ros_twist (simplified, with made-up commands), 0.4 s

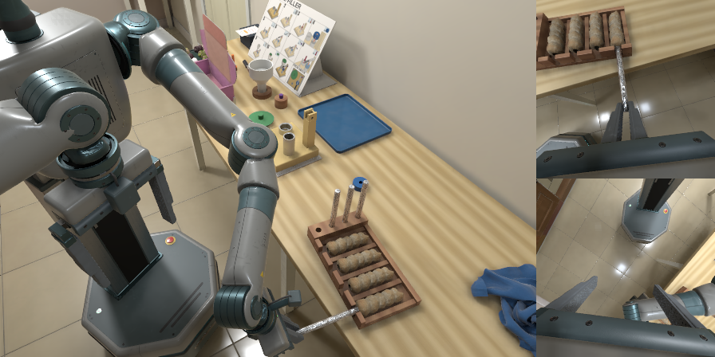R 496 -166 397, 0 0 -100, 0 100 0, 128. L 714 -25 33, 26 36 -90, 82 -58 0, 13. Base. Camera 857 -304 872, -41 56 -72, 83 56 -3

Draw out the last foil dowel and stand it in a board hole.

right_twist: {linear: {x: 0.000, y: 0.000, z: 0.000}, angular: {x: 0.00, y: 0.00, z: 0.00}}
right_gripper: {position: 0.128}
left_twist: {linear: {x: 0.001, y: 0.000, z: 0.023}, angular: {x: 0.00, y: 0.00, z: 0.00}}
left_gripper: {position: 0.010}
cmd_vel: {linear: {x: 0.000, y: 0.000}, angular: {z: 0.000}}
